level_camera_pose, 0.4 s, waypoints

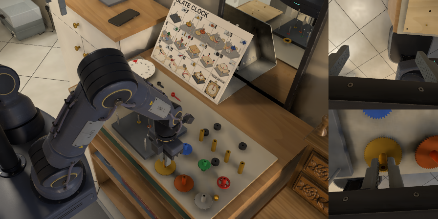R 11 861 616, 0 100 0, 65 0 -76, 14. L -392 576 1095, 0 100 0, 65 0 -76, 110. Base. Camera 914, 1 71 70, 100 -1 0
R503715404500600500565500424014 L402644524500600500565500424110 B500500500

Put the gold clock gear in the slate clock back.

R503711404500600500565500424000
